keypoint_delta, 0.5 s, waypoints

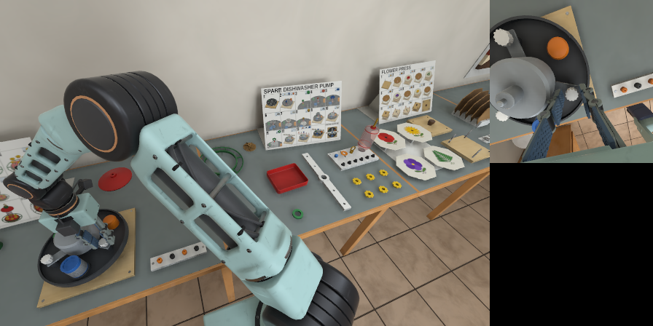R -429 611 282, 1 100 -1, 96 -1 28, 33. Base. Camera 727, 0 71 70, 100 0 0

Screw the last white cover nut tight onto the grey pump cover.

R502500500530500508466500492 B500500500
